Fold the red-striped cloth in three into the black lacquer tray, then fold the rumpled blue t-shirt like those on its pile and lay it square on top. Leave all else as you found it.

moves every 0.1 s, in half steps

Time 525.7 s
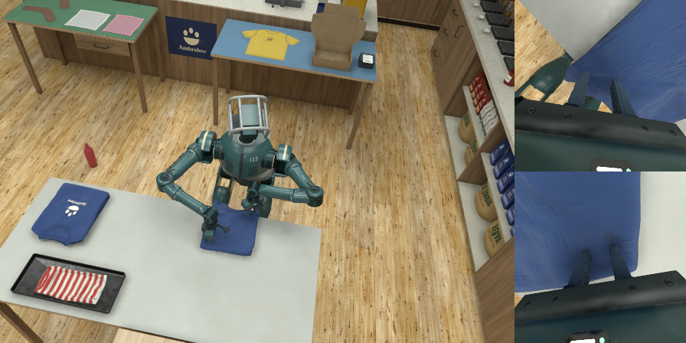C547 R466942538499600499488499401031e406884583 L517932573500600499412500453035e590865557

L503486486500512500503
L505486482500516500500
L506488478500518500500
L506488474500520500500
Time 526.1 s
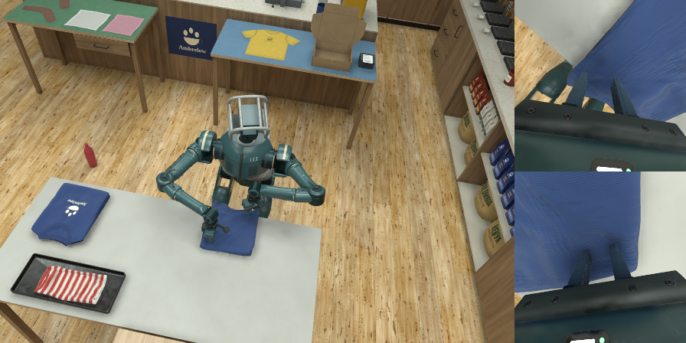C547 R466942538499600499488499401031e406884583 L518929570500600500407500463038e592865558

L506488472500522500500
L506488470500526500500
L506488468500528500503
L506488468500528500500
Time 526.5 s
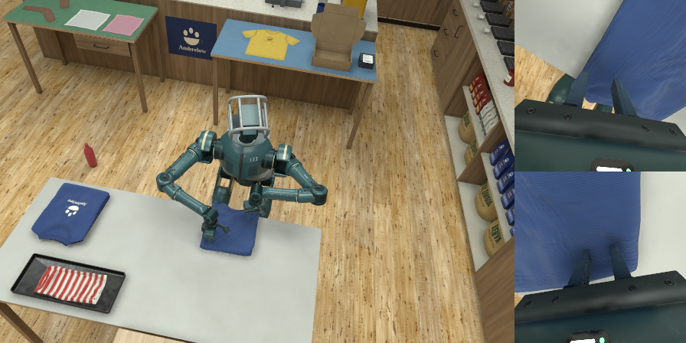C547 R466942538499600499488499401031e406884583 L520927563500600500402500482038e595865559

L509488467500528500504
L509490465498530500500e506498504
L509490465498532500500e506496504
L507490464500532500500
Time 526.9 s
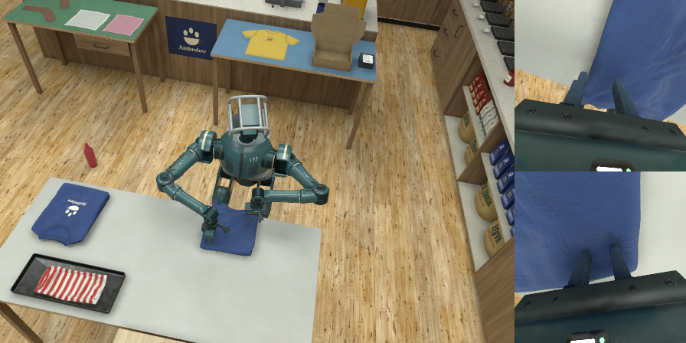C547 R466942538499600499488499401031e406883583 L521924556500600500400500504042e597865560

L507490464500530500500
L509492465500530500500
L509492467498530500504
L507492466498528500500
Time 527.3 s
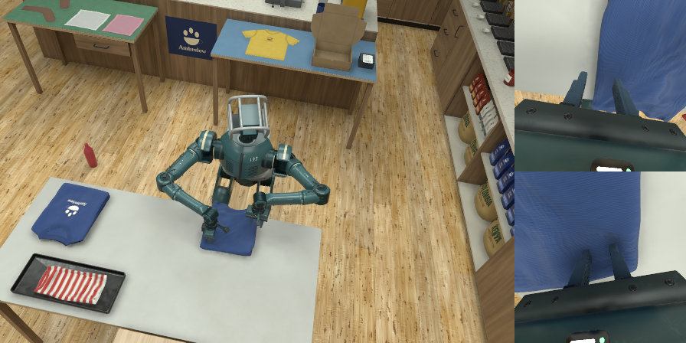C547 R466942538499600499488499401031e406883583 L523923549500600500403499525042e598866560

L506492468500528500500
L506494470500526500500
L506496472500524500506
L506496476500522500500
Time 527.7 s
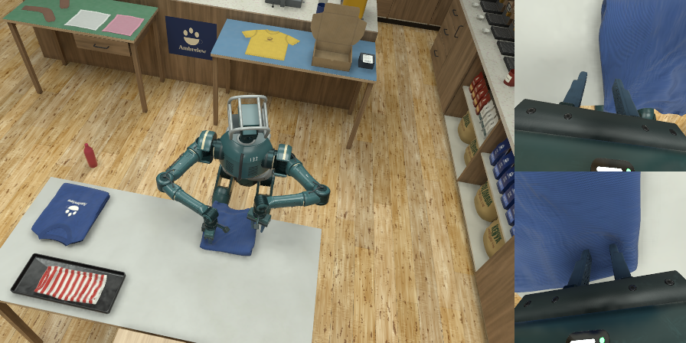C547 R466942538499600499488499401031e406883583 L525921542499600500411499546047e598867560

L506496478500518500500
L503496482498514500500
L501496486498512500500
L501498490500510500500
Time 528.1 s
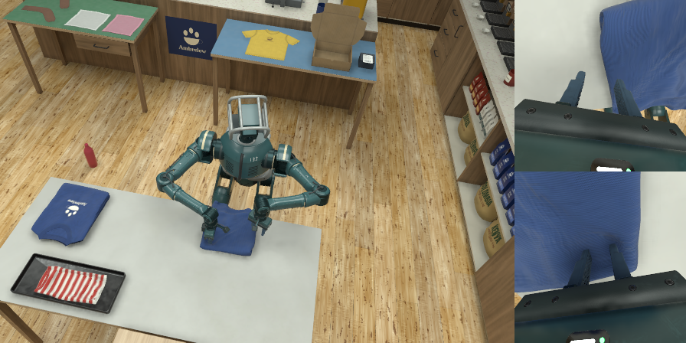C547 R466942538499600499488499401031e406883583 L525920538499600500417500555048e598867560

L500500494
L500500496500502500503
hold
L500500500
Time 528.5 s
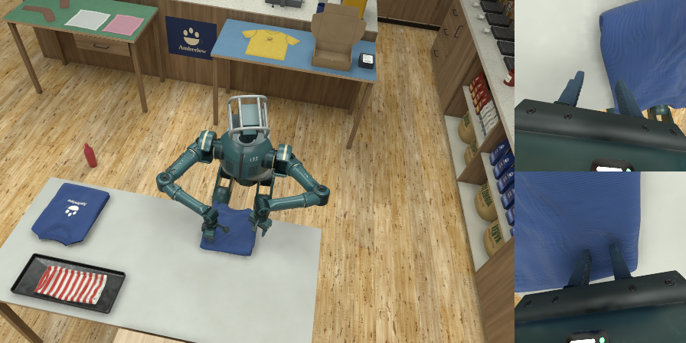C547 R466942538499600499488499401031e406883583 L526920537499600500419500558051e598868560

hold
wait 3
R500500502 L500500500500502500500
R500496502500500500503 L500500498500504500500
R500488502500500500503 L502500498500508498500
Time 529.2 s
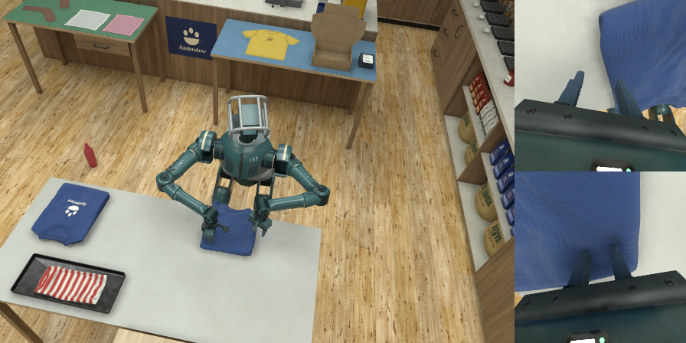C547 R466942538499600499488499401034e406883583 L526920537500600500420500560051e598868560

R500480500 L502500498500510498503
R500474498 L502500498500512500500
R498472498 L502500498500514500500
R498472498 L502500498500516500500
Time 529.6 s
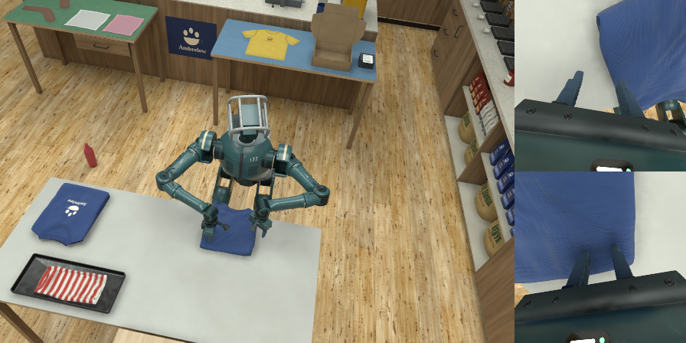C547 R465937538499600499488499401034e406881583 L526920536500600500425500566054e598868560

R498476500500500500505 L500500498500516502500
R498480500498500500500 L500500496498514504500
R496482502496498498504 L500500496495512508504
R494484502496496496500 L500500496493512510500
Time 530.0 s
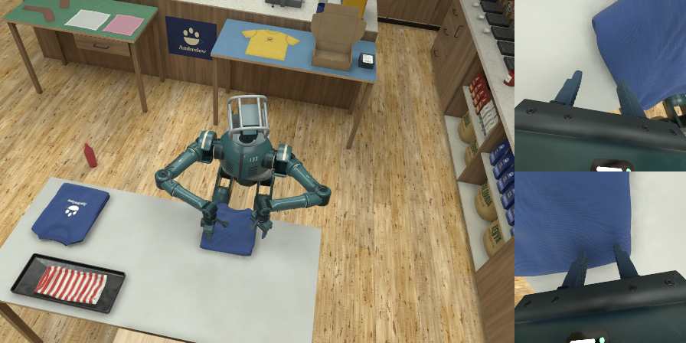C547 R465932538500600498489498401043e404879584 L526920536496600498434499575058e599869561

R492484503494494496503 L500500496493514512500
R488482505492492493500 L502500496493516512500e523504514
R485482507491490491503 L500500496493518512503
R483484507491490489500 L500500496493518513500
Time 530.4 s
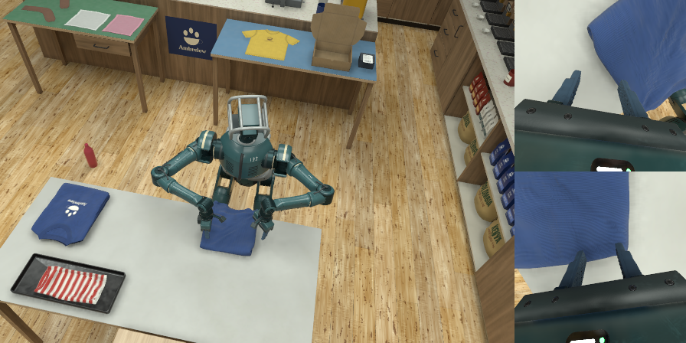C547 R462928539505600493495493400049e399878588 L526920535488599494442498582061e604870563

R481484507489490489504 L500500496493518513500
R481482507489488489500 L502500494491518513500
R481484509489488489504 L500498496491518513503
R481484509487488489500 L500498496493518513500
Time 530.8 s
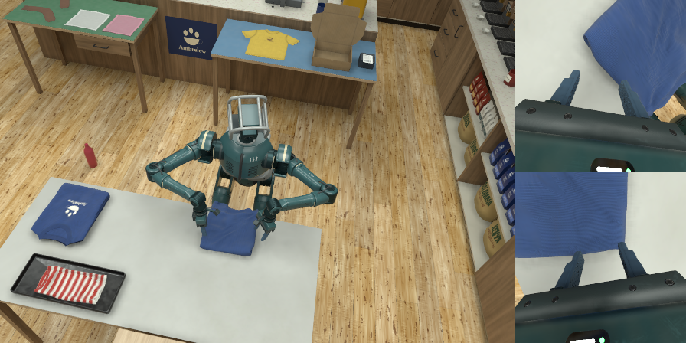C547 R458924541516597484503483401057e392879595 L527920534475596491456498590064e609873567

R479486508487488489503 L500498496493516513500
R481486509489488489500 L502500496493516512500
R481488509491488489504 L502500498493514512503
R483488507491490489500 L502500498495514510500
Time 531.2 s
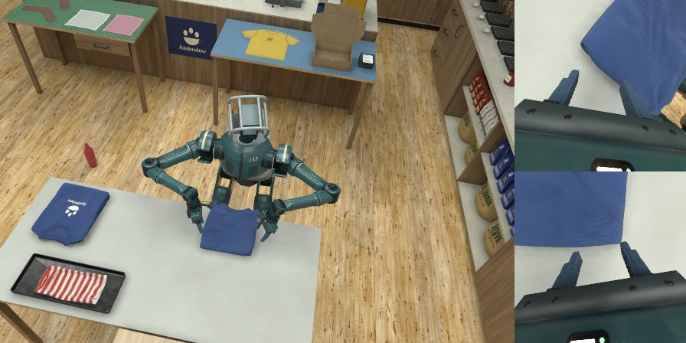C547 R454921543525594478510474404064e385880603 L527919533465593489467499594067e614875570

R485490507491492491503 L502498498495512508500
R487492507492492493500 L500498498495510508500
R490494505494494494504 L500500498495508508503
R494496504496496496500 L500500498498506506500
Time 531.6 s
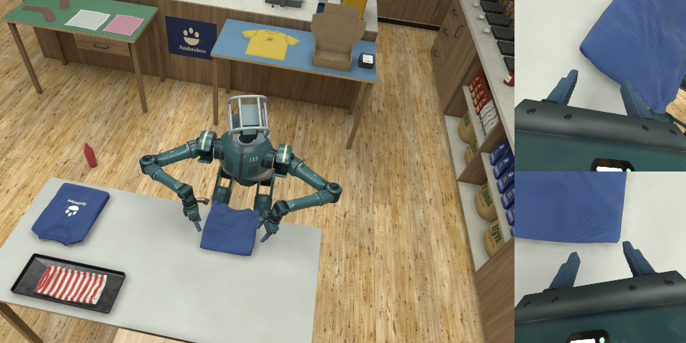C547 R451920544531591474513469406071e381882609 L527919533460591489473500596070e616877572

R496498502496496498500
R498498500498498498500
hold
hold
hold
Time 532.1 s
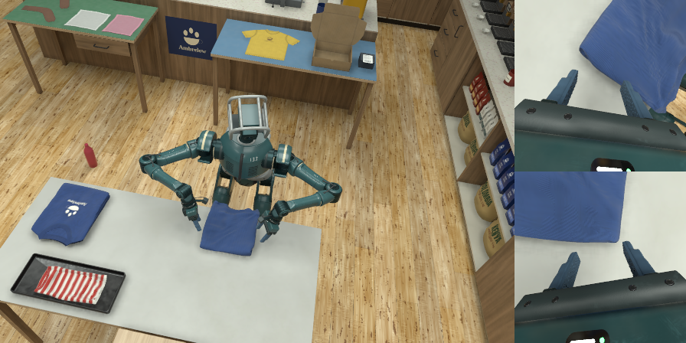C547 R451919544533591473514467407071e380882611 L527919533459591489475500597070e616877573

B497500500
B490501500
B479501500
B467500500
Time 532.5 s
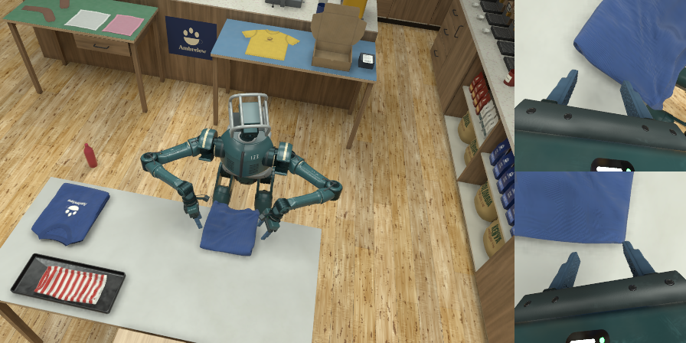C547 R452919550533591474514468406071e381882615 L528919538459591490475500597070e617877577

B456500500
B448501500
B442501500
B438501499
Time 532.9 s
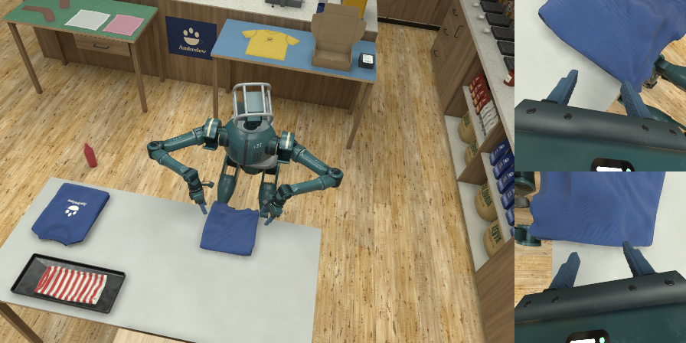C547 R456919570533591473514468406071e385882636 L532919558459591489475500597070e622877598

B435501499
B435501500
B436501500
B440501500
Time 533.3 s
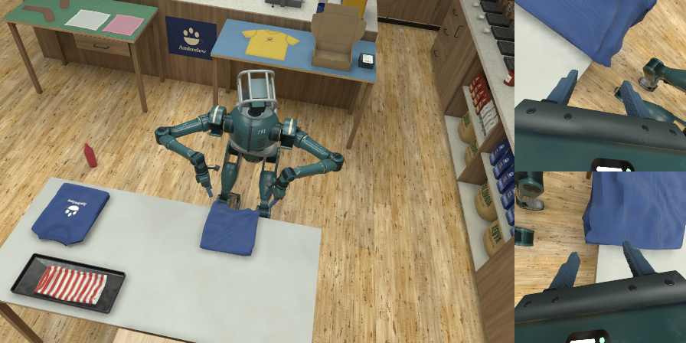C547 R462919601533591473514467407071e391882664 L538919589459591489475500597070e627877626

B446501500
B454501500
B463501500
B473500500
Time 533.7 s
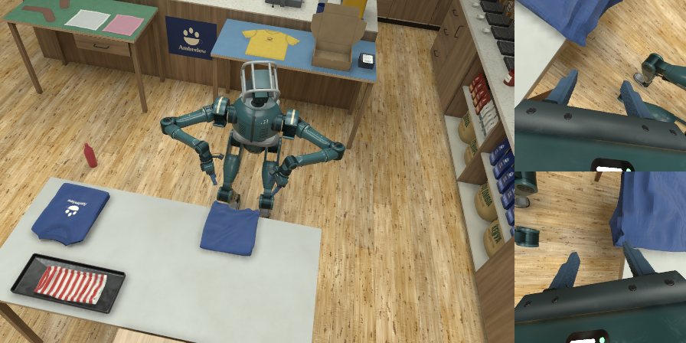C547 R466919620533591473514467407071e395882685 L542919608459591489475500597070e631877646

B484500500
hold
hold
hold
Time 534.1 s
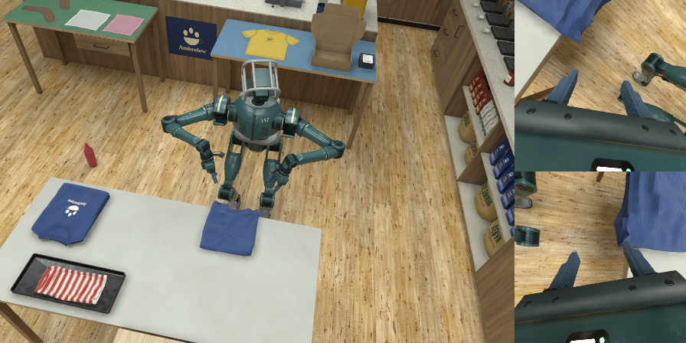C547 R466919622533591473514467406071e396882689 L543919610459591489475500597070e632877650

hold
hold
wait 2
R498502500498498500500 L500502498498502502500
R496506498496498498500 L500504496494506502500
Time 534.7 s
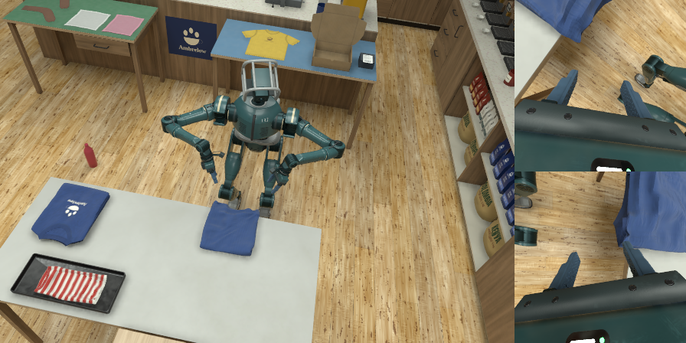C547 R466919622533590473514467407071e396882689 L543919610458590489475500597070e632877650

R494508498494496498500 L502506496492508503500
R494508498492496497500 L502508496490510503500
R494508496490494497500 L502510494490512505500
R490510495490494495500 L501512492488514505500
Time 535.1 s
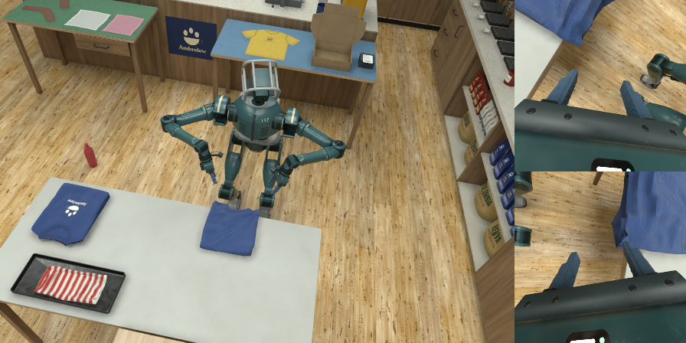C547 R465921621536588469517461409071e394884692 L543921609455588486483507598070e634879652

R488512495490494495500 L501514490485514507500
R490514495488492495500 L503514492483516507500
R490516495486492495500 L503514492481518507500
R490516495486492495500 L501514490481520507500
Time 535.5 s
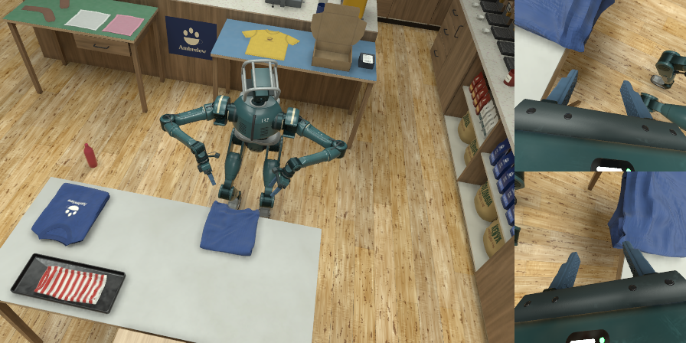C547 R463924620540584465520454413071e392886697 L543924607450585482493517598070e637882655

R488516495487490493500 L501514490481520509500
R488516493487490493500 L503516488481518509500
R488516493486490495500 L503516490481520509500
R490516495486490495500 L503516490481520509500
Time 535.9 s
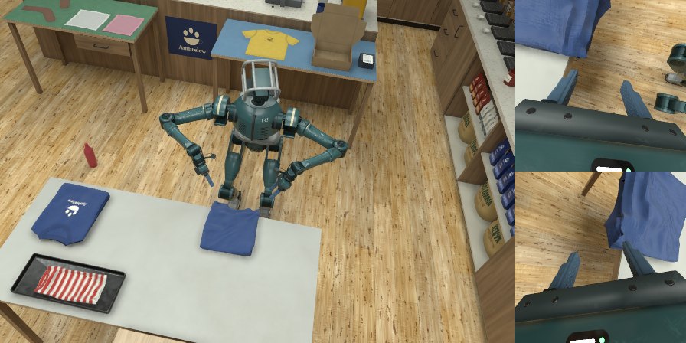C547 R461928619548578459524443421071e390889702 L544928605441577479508532594070e639884659

R490516495487492493500 L503514490481520509500
R490514495487492493500 L501514490481520507500
R490514493486492495500 L501514490481518507500
R492514493488492495500 L501514492481516507500
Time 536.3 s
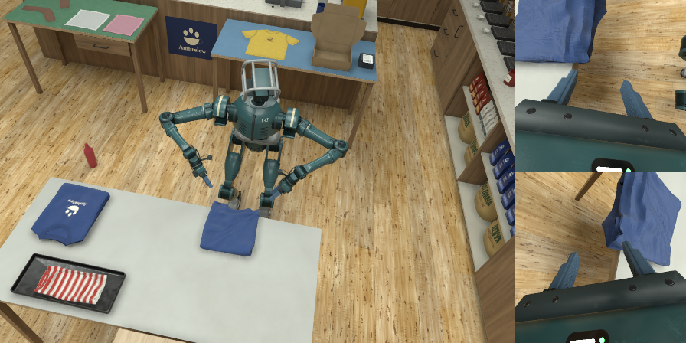C547 R459931618554571454526434429071e389891706 L544931603433571478519546587070e641887661

R492512495488492495500 L503512492483516507500
R492512495486494497500 L501510492482516505500
R492512493486496499500 L501512490480512504500
R492512493486496499500 L501512490478512502500
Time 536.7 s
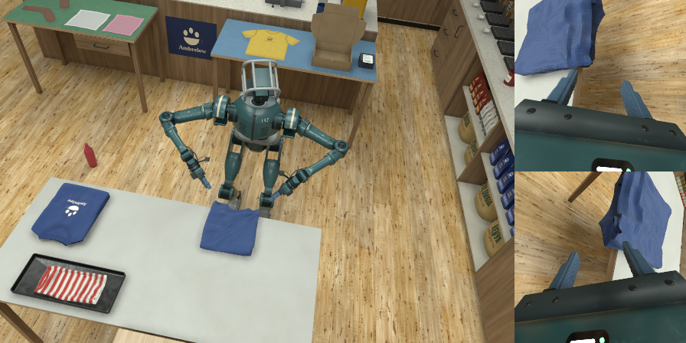C547 R457934616558565451527427437071e389893709 L544934601427564476526558577070e642889663

R494512494486494497500 L503512490478512502500
R494514494486494497500 L503514490476512504500
R495514492486494497500 L503514488474512504500
R495512492484494497500 L501512488474512502500
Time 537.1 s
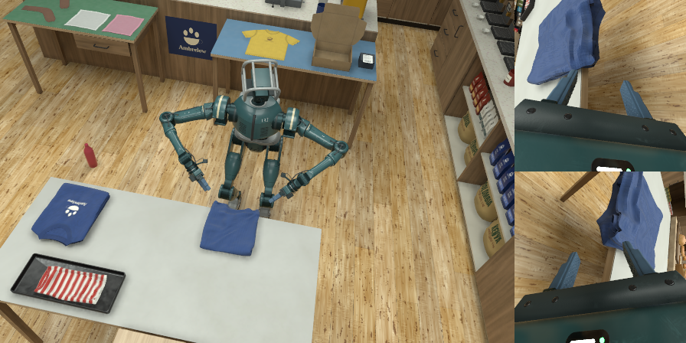C547 R456936615562558447528420447071e389895711 L545937599423558471531572562070e642891664

R495514492484494497500 L501512488474514502500
R494514494484494499500 L501512488476514504500
R495512492484494499500 L501514490476512504500
R495512492486496499500 L501512490476512502500
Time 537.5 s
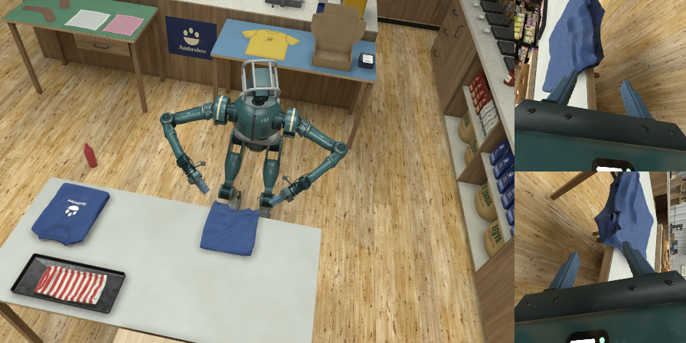C547 R455939613565550443529414458071e389898712 L545939597419550469534583544070e642895665

R494512494486496497500 L501512490476512502500
R494512494486494497500 L501510492478512502500
R494512494488496499500 L501510492480512502500
R496510496490496499500 L501508492482510503500
